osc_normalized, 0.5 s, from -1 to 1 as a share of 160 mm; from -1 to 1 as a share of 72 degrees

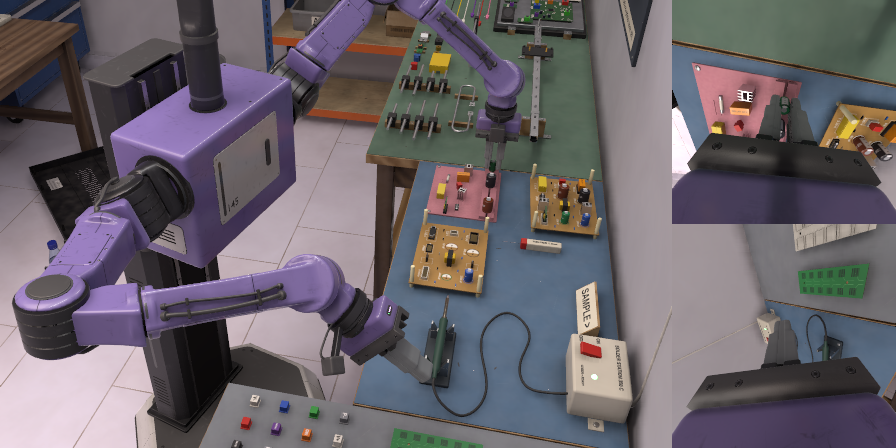R 594 -246 953, 74 21 -64, -62 -17 -76, 0. L 453 506 847, 0 0 -100, 96 27 0, 14. Base. Camera 835 -920 1748, -39 70 -60, 87 49 -1

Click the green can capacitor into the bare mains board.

[0.000, 0.000, 0.000, 0.000, 0.000, 0.000, 1.00, 0.044, -0.338, 0.285, 0.000, 0.000, 0.000, 0.99, 0.000, 0.000, 0.000]
